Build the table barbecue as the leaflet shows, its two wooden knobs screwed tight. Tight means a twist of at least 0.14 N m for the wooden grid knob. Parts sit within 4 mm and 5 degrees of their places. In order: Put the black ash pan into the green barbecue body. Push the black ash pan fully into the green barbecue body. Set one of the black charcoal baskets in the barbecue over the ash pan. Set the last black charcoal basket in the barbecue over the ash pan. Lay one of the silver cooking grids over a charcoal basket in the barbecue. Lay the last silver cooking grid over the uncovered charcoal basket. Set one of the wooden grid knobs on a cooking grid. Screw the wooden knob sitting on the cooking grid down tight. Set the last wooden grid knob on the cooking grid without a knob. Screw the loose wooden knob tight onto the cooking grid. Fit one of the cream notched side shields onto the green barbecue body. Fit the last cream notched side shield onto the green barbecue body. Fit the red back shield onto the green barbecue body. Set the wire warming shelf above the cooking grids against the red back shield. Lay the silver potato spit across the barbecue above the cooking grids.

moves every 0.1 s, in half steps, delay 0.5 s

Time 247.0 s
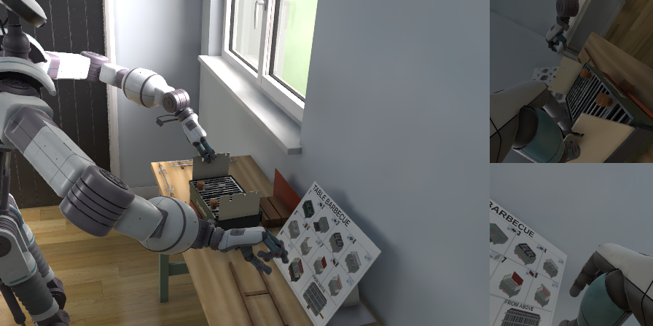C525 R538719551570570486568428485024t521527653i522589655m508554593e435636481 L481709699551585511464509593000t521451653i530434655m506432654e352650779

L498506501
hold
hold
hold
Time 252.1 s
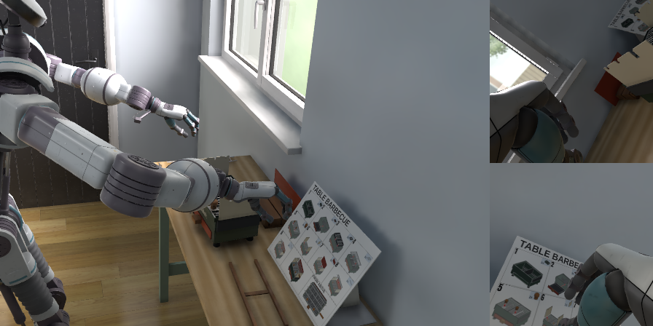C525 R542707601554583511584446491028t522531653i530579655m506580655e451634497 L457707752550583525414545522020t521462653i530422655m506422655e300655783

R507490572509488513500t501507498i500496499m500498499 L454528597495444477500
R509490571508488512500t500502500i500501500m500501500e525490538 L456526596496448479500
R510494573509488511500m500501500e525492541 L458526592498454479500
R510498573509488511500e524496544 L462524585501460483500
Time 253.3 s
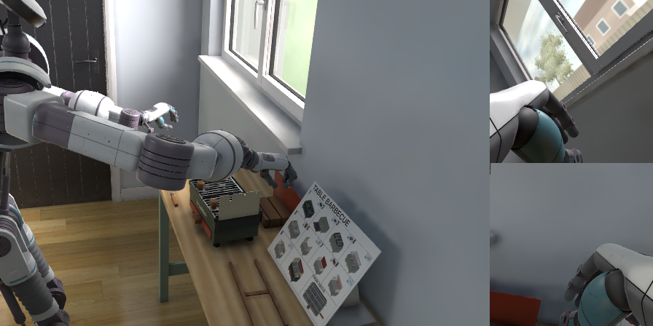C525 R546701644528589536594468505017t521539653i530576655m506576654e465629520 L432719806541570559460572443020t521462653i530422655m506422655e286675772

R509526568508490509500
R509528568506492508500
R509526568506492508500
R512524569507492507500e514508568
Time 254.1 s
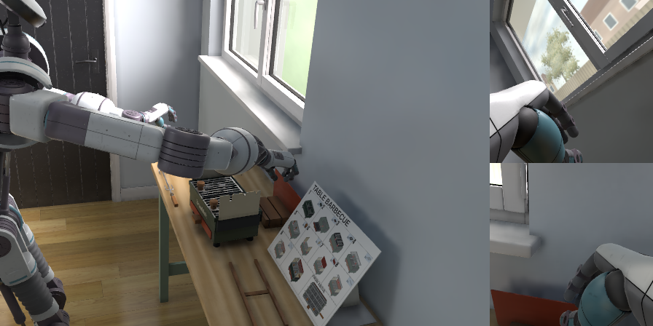C525 R549710674509587548597481517017t521540653i530576655m506576654e473633544 L431720809539569561463572442020t521462653i530422655m506422655e286677771

R539510520500500500500e504494550 L500500500
R524502508e502492528
hold
hold
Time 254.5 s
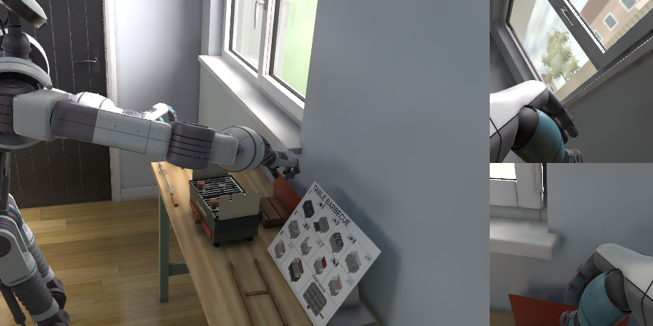C525 R552715688502585552596485521017t521539653i530576655m506576654e475635558 L431720809539569561463572442020t521462653i530422655m506422655e286677771

hold
hold
R500506500
R500522500
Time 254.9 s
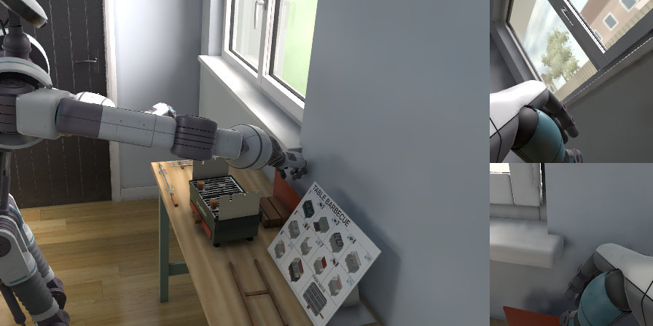C525 R560718693500585553596486522016t521540653i530576655m506575654e476634569 L431720809539569561463572442020t521462653i530422655m506422655e286677771

R498542501
R498552501
R500548500
R500538500500500500500
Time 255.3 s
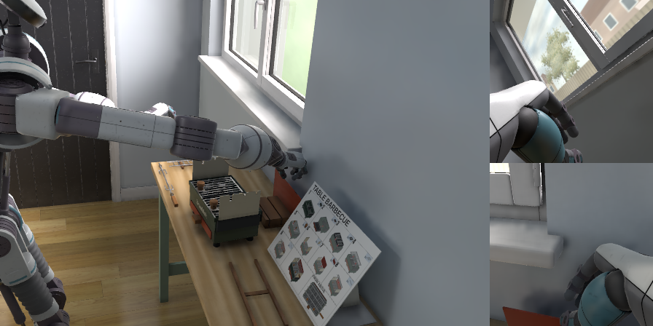C525 R560718693501585553596486522017t521540653i530576655m506576654e476634569 L431720809539569561463572442020t521462653i530422655m506422655e286677771

R498528501e499512513
R498514501e499502510
Re499500503
hold
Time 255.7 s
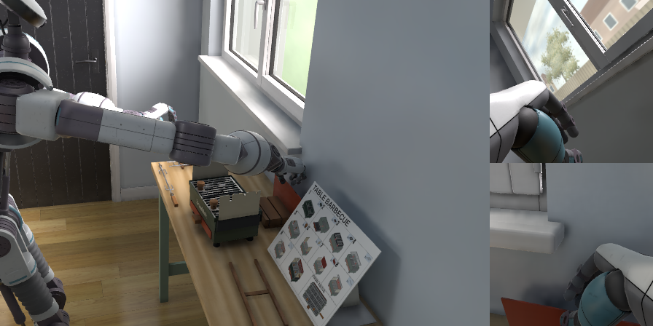C525 R559725693500585553596486522017t521540653i530576655m506576654e475640570 L431720809539569561463572442020t521462653i530422655m506422655e286677771

hold
hold
hold
R501498502
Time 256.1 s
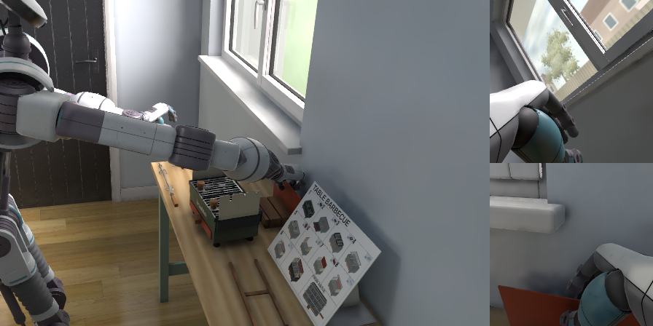C525 R559731693500585553596486522017t521540653i530576655m506576654e475643572 L431720809539569561463572442020t521462653i530422655m506422655e286677771

hold
hold
hold
Rt500502500i500498500m500499500
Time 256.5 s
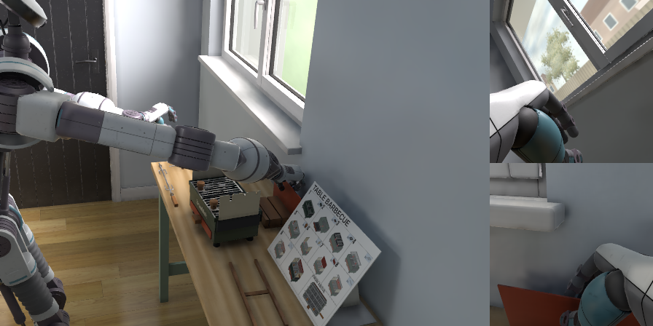C525 R559731693500585553596486522017t521540653i530576655m506576654e475643572 L431720809539569561463572442020t521462653i530422655m506422655e286677771

Rt500505500i500495500m500496500
Rt500505500i500495500
Rt500505500i500495500m500495500
Rt500505500i500495500m500495500
Rt500505500i500495500m500495500
Rt500505500i500494500m500495500
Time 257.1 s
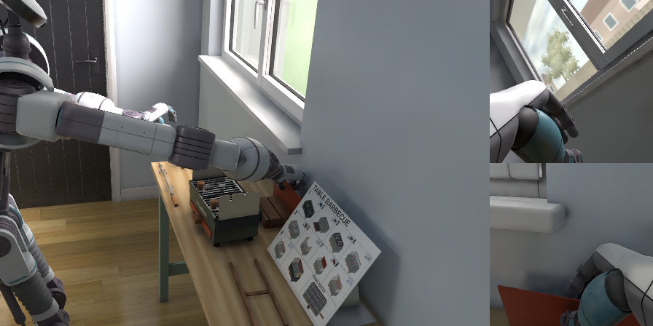C525 R559731693500585553596486522016t521540653i530576655m506576654e475643572 L431720809539569561463572442020t521462653i530422655m506422655e286677771

Rt500501500i500498500m500500499
Rt501510496i500494497m500498498
Rt502519492i499489494m500495497
Rt503525490i499485493m500492497
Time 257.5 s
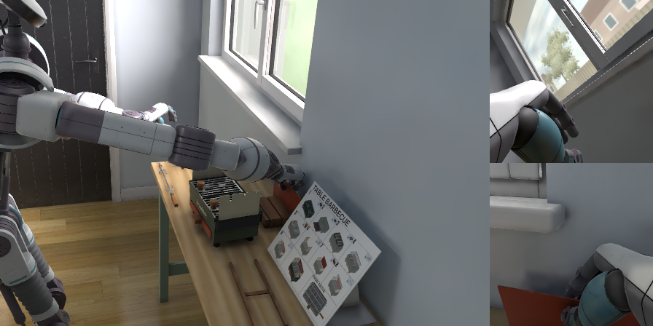C525 R559731693500585553596486522004t522546653i530570655m506570654e475643572 L431720809539569561463572442020t521462653i530422655m506422655e286677771

Rt502523491
R502496499m501493497
R501482497
R500466500
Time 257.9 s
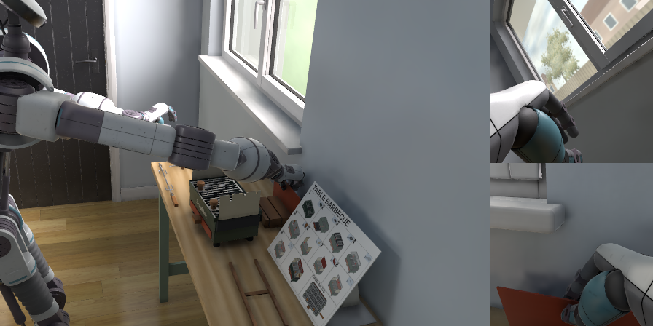C525 R559731693500585553596486522000t522548654i530567655m506569654e475643572 L431720809539569561463572442020t521462653i530422655m506422655e286677771

R500450500
R497452499
R499468498
hold
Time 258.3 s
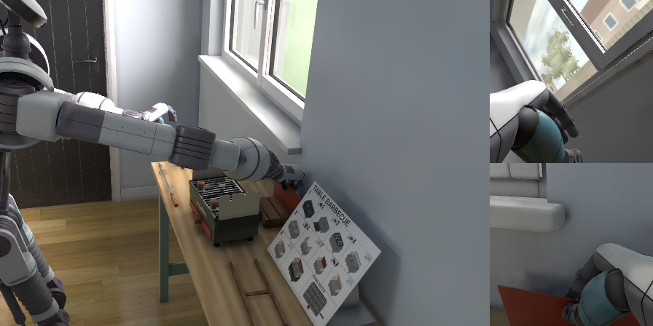C525 R559731693500585552596486522000t521549653i529567654m505568654e475643572 L431720809539569561463572442020t521462653i530422655m506422655e286677771

hold
hold
R476490492
R450480483
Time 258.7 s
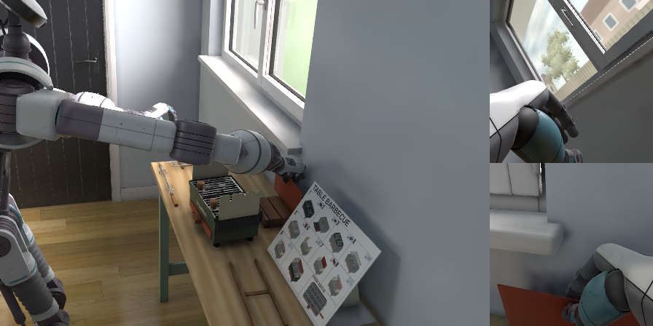C525 R560722693501585553596486522000t521550653i529567654m506568654e476638570 L431720809539569561463572442020t521462653i530422655m506422655e286677771

R431462471498498501500e497480430
R426442467499494503500e498458427
R426428467499492503500e496446428
R425432466498492504500e494446432
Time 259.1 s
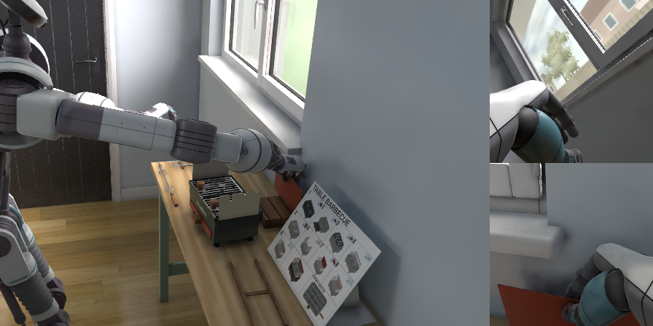C525 R560722693500585552597486522000t521550653i529567654m506568654e476637570 L431720809539569561463572442020t521462653i530422655m506422655e286677771

R425436466497492502500e491448436
R426442465497492502500e488452438
R429460465498492504500e488466446
R436472468498494504500e488476453
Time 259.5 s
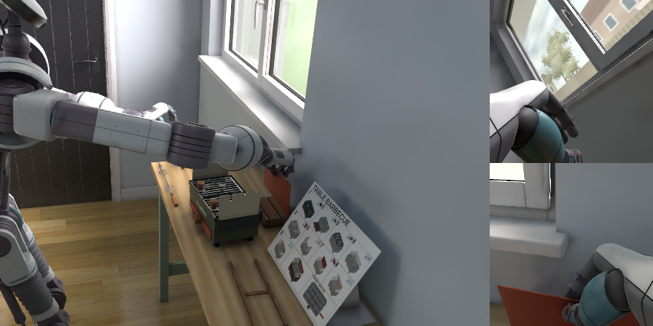C525 R546712687499585552596486524000t521549653i529567654m506568654e475634556 L431719809539569561463572442020t521462653i530422655m506422655e286677771

R446484473498494504500e489486462
R459492482e491492472
R477496491e496496486
Re499496496
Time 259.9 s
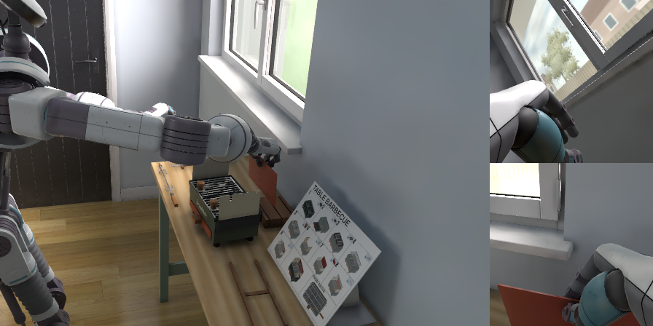C525 R530701680496586550595487529000t521549653i529567654m506568654e473625542 L431720809539569561463572442020t521462653i530422655m506422655e286677771

R500498500
hold
hold
hold
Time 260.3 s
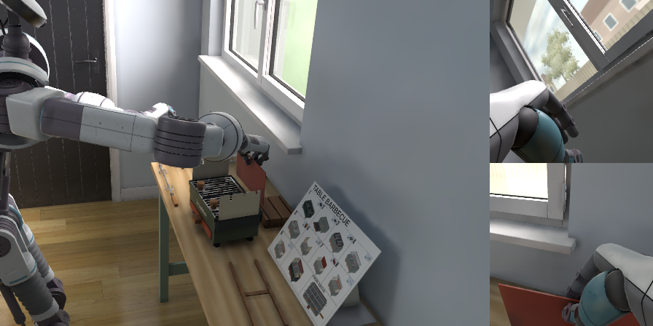C525 R520698675494587550594489531000t521549653i529567654m506568654e471622533 L431720809539569561463572442020t521462653i530422655m506422655e286677771

R499498498
R497498499
hold
hold
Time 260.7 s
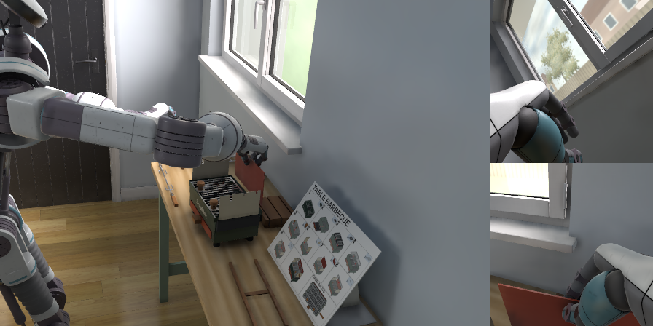C525 R520698676493587549594489532000t521549653i529567654m506568654e471622533 L431720809539569561463572442020t521462653i530422655m506422655e286677771

hold
R501500497
R502506499499498503500
R502510499498498504500
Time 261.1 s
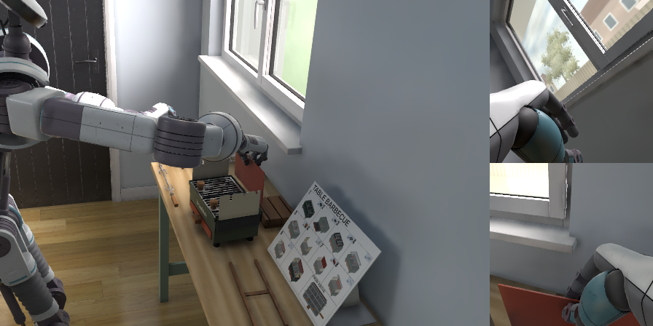C525 R520698675493587549594489532000t521549653i529567654m506568654e471622533 L431720809539569561463572442020t521462653i530422655m506422655e286677771

R500510500
R497510499498500501500
R496510498
R496508498
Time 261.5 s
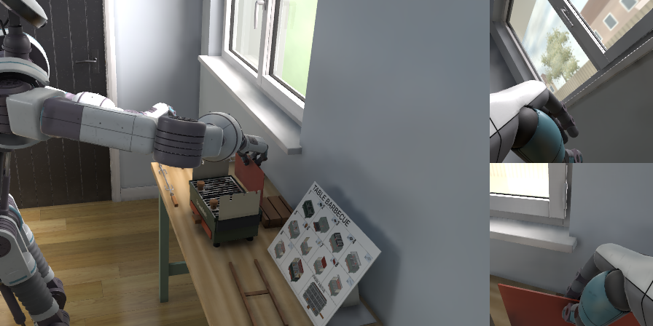C525 R520698675493587549594489532000t521549653i529567654m506568654e471622533 L431720809539569561463572442020t521462653i530422655m506422655e286677771

R497508499
R500510500
R500510500
R500510500
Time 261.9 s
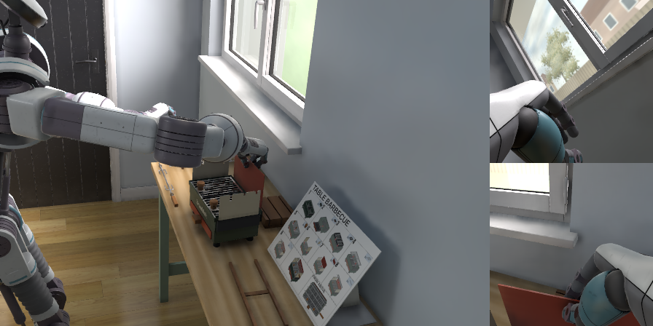C525 R519701675491587548594492533000t521549653i529567654m506568654e471622534 L431720809539569561463572442020t521462653i530422655m506422655e286677771

R500510500e501500504
R502510499
R500508500
R500510500499500503500
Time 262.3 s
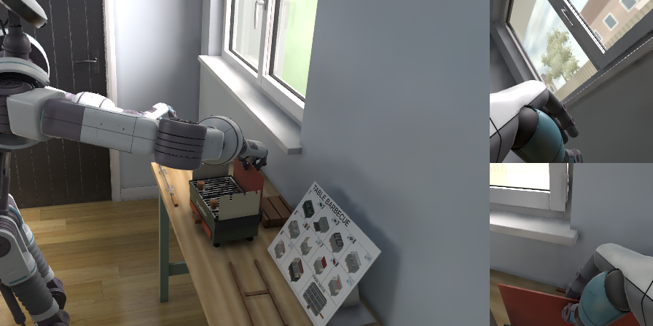C525 R519703675491587548594492533000t521549653i529567654m506568654e471624534 L431720809539569561463572442020t521462653i530422655m506422655e286677771

R500510500
R503508501
R503510501
R503510501499500503500
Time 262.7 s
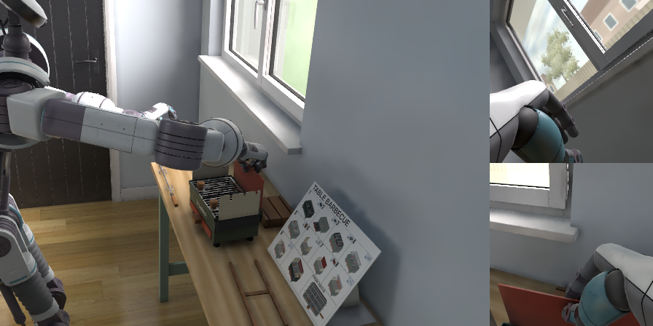C525 R520705675491587548594492533000t521549653i529567654m506568654e471625535 L431720809539569561463572442020t521462653i530422655m506422655e286677771

R500508500
R500510500
R500510500498500501500
R502510499
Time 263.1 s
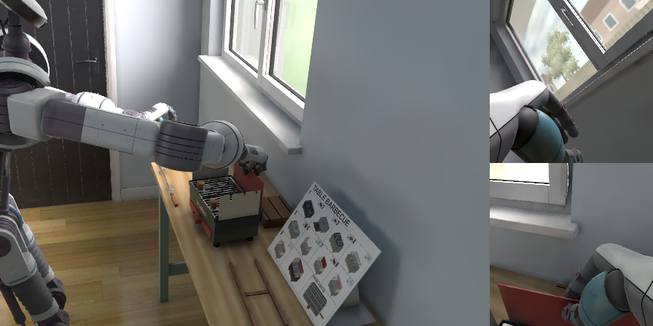C525 R520708675490587548594493533000t521549653i529567654m506568654e471626535 L431720809539569561463572442020t521462653i530422655m506422655e286677771

R503508501499500503500
hold
R500500500
hold
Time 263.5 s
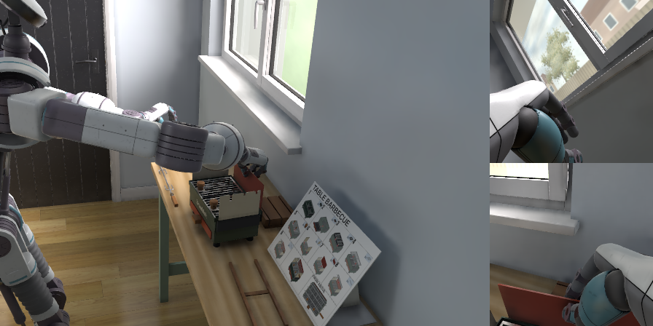C525 R520711676489587548594494533000t521549653i529567654m506568654e471627536 L431720809539569561463572442020t521462653i530422655m506422655e286677771

hold
R500502500t502514495i500491497m500495498
Rt500502499i500498499m500499499
Rt500499500i500501500m500501500
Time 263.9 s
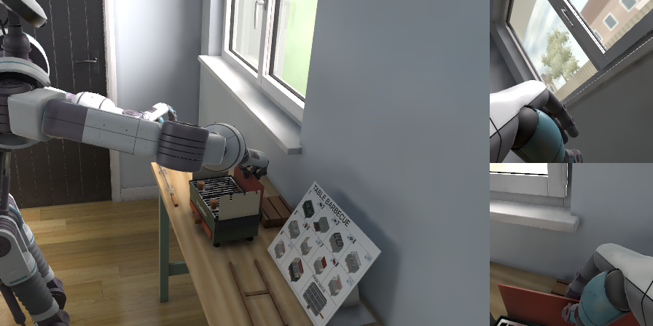C525 R520712676487587547594496533000t521549653i529567654m506568654e472627537 L431720809539569561463572442020t521462653i530422655m506422655e286677771

hold
Rt500500499i500501500m500501500
Rt500499500i500501500m500501500
Rt500496500i500504500m500504500
Rt500491500i500508500m500508500
Rt500492500
Ri500505500
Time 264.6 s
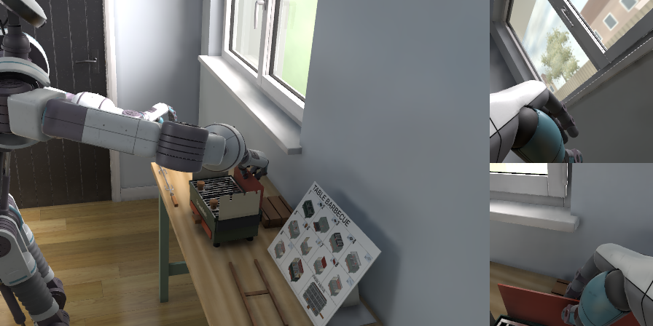C525 R520712676487587547594496533001t522547653i530568655m506569654e472627537 L431720809539569561463572442020t521462653i530422655m506422655e286677771

hold
hold
hold
hold
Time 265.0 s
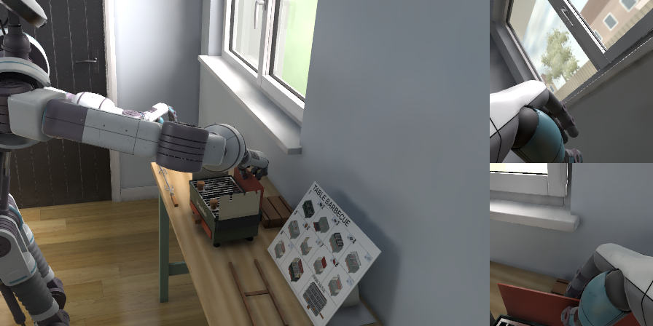C525 R520713676487587547594496533009t521543653i530573654m506573654e472627537 L431720809539569561463572442020t521462653i530422655m506422655e286677771

R500472500e501476497 L519514497491492501500t500503500i500497500m500497500
R501442497e500458493 L543530493482482502500t500506500i500494500m500493500
R504416488499502498500e494446480 L564542489471470503500t500509500i500491500m500491500
R505418471498504497500e488448467 L571550487464460504500t501511500i500489500m500489500
R508440440494508492500 L574548485460456505500t501511500i500489500m500489500
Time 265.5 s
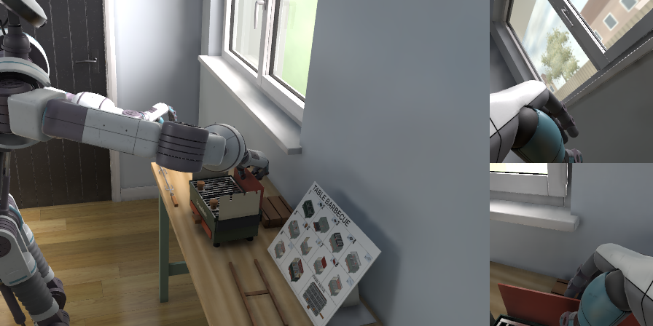C525 R520713676487587547594496533019t522538653i530578654m506578654e472627537 L431720809539569561463572442020t521462653i530422655m506422655e286677771

R510476410492510488500 L571548484458456506500t500510500i500490500m500490500
R512504391490514485500e469508420 L568546486458454506500e649552447
R512512391491516482500e465512422 L566546488458454506500
R513516396491516482500e465516429 L567546489458456506500
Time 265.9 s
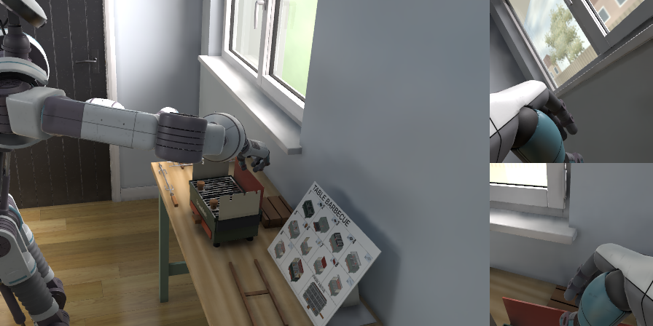C525 R520700674489588547595495532019t522538653i530578654m506578654e471621535 L440727807529578555472562427035t521469653i530415655m506414655e297688767

R511524397488518482500e463522433 L566548490461458506500
R511524397487520480500e465522439 L561544491467464505500
R511524397488520479500e464520445 L554538491473470503500
R508528396488520479500e466522448 L542538491481478503500
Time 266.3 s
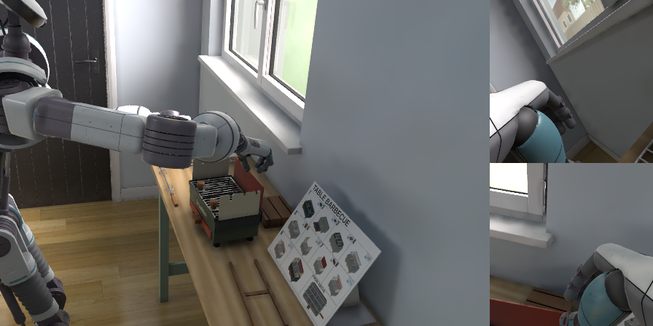C525 R522695658499590543596489526019t522538653i530578654m506578654e466617522 L452736804514591538493540408056t521480653i530404655m506403655e326704756

R509524398487520477500e466522453 L534524494487484502500
R509526398487522477500e468522459 L517514496
R510526400487522477500e469522463
R510526400486520478500e471520467 L501498502
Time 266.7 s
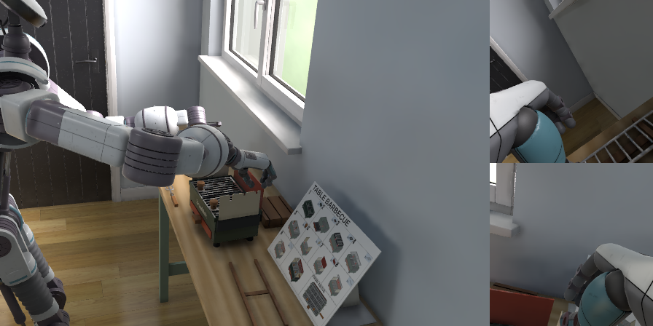C525 R526700634519592534596475513019t522538653i530578654m506578654e458621508 L466747801502599512522511403058t521481653i530403655m506403655e355705745

R509530398486520478500e473518470 L500502500500500500500
R512530399487520477500e475518473
R515526399487520477500e476516475
R514528397487520480500e478516478
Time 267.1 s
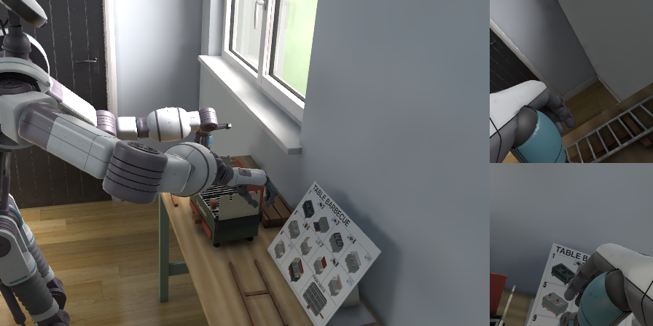C525 R529705611538590522592461501019t522538653i530578654m506578654e451626497 L472751799499600503531503405058t521481653i530403655m506403655e369702740

R511530397488520482500e480514480
R513526400490518481500
R513526403491516482500
R510526414491512487500
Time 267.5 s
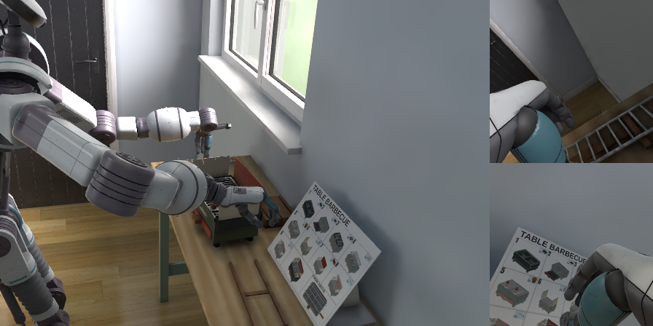C525 R532710590554584508584446493019t522538653i530578654m506578654e445629490 L472751799499600503531503405058t521481653i530403655m506403655e369702740

R511520426493510490500
R509514444494508492500e490500492
R506510458497506495500e495498496
R502506477498504497500
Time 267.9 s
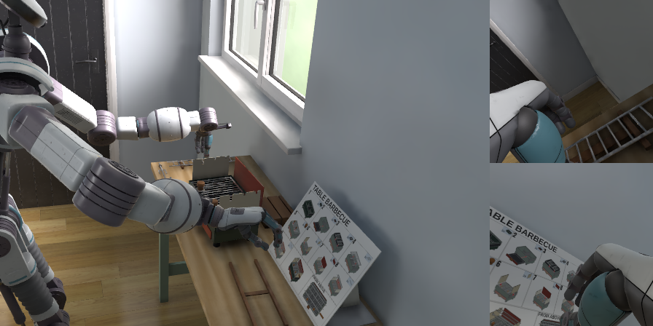C525 R535715571564577495576436487019t522538653i530578654m506578654e440632485 L472751799500600503531503405058t521481653i530403655m506403655e369702740

hold
hold
L501496502
L498504501
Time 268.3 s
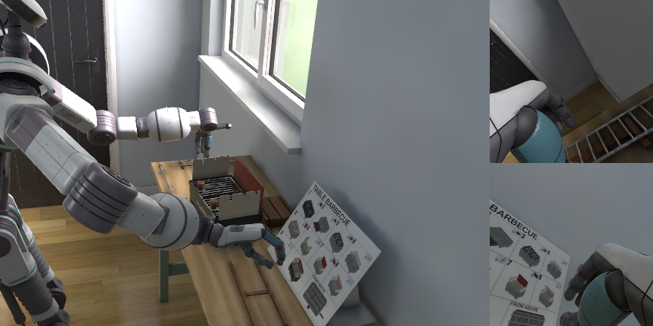C525 R537719554570571486569429485019t522538653i530578654m506578654e436634482 L472751799499600503531503405058t521481653i530403655m506403655e369702740

L499520498
L499534496
L499540496498500501500
R502500499 L499532498
